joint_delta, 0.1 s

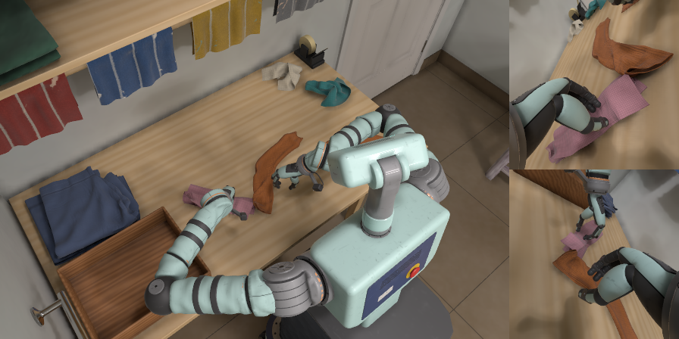R joints 70 48 -61 135 74 -93 84, 396 -29 892, 1 0 -100, 75 66 1, 26, tips 13 20 104, 18 59 105, 3 59 105. L joints 56 64 -55 121 72 -62 43, 473 136 830, 1 -2 -100, -71 71 -2, 20, tips 13 -24 105, 17 -56 105, 3 -57 106. Torso joints 194. Base. Camera -114 496 2052, 44 -35 -83, -60 -80 2

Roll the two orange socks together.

R500500500500500500500501t500499500i500500500m500500500 L524528509523540480510511t499506500i500495500m500495500 B500500500
